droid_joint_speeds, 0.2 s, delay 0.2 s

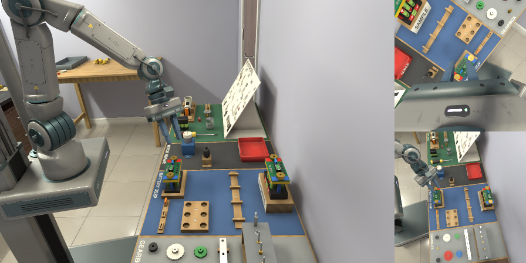R joints 37 5 33 127 -34 40 82, 454 -108 204, 19 -33 -92, -88 -47 -2, 28. Torso joints 489. Base. Camera 439 -854 623, 11 87 -48, 99 -16 -6

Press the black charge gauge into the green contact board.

[0.00, -0.01, 0.00, 0.00, 0.01, 0.00, -0.01, 0.75, 0.000, 0.000, 0.000, 0.00]
